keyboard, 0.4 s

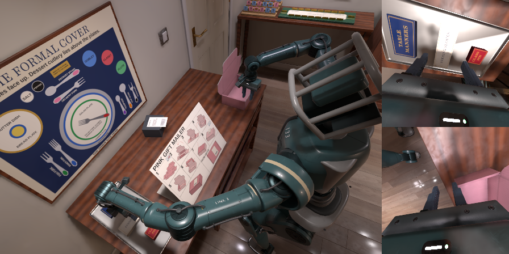R 224 805 881, 0 100 1, -78 -1 62, 32. L -372 872 298, 1 100 0, 85 -1 -52, 81. Base. Camera 978, -9 76 65, 99 11 0

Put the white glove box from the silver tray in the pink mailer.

L> a3 f28 s1
